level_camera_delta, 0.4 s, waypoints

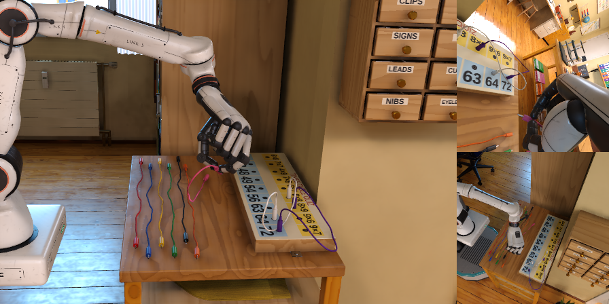R -4 492 1176, -24 89 -38, 85 1 -53, 0, tips 24 54 154, 26 78 156, 9 64 89, -15 61 79, -31 59 72. Base. Camera 1438, 2 35 94, 100 -5 0

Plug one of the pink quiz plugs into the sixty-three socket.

R540500515485438502500t502513494i503487493m500500500r500500499l501500500
